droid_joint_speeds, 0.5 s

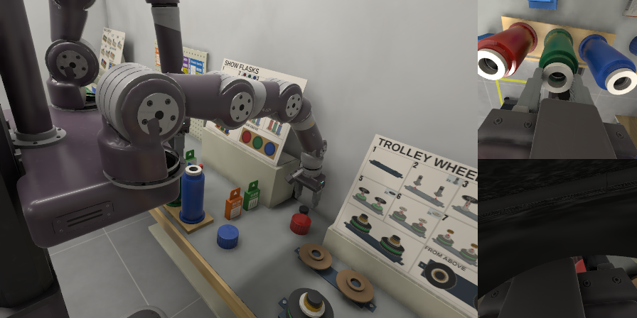R joints 0 93 -10 52 0 34 1, 642 -192 65, 20 0 -98, -1 -100 0, 62. L joints -17 8 45 119 1 8 14, 289 117 214, -1 0 -100, -4 -100 0, 43. Torso joints 854. Base. Camera -94 -564 598, 63 63 -46, 74 -66 10

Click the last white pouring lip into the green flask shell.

[0.00, 0.00, 0.00, 0.00, 0.00, 0.00, 0.00, 0.34, -0.02, 0.04, 0.02, -0.02, 0.00, -0.03, 0.01, 0.64, 0.000, 0.000, 0.000, 0.000]
